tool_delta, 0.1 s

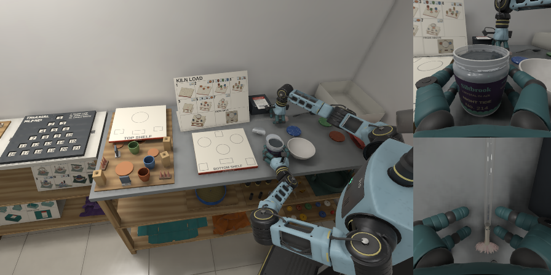R 440 923 1049, -1 100 2, -12 -2 99, 36, tips 19 -26 111, 19 26 111, -19 27 111, -19 -26 110. L 362 866 765, -4 9 100, 100 0 4, 77, tips 19 45 131, 19 -48 131, -19 -48 131, -19 45 131. Base. Camera 918, 1 72 70, 100 -2 0

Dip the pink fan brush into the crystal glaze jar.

R499501505503499500494t500503499i500497498m500497498r500503499 L500500501500500500485t500473496i500543492m500542492r500459491 B500500500
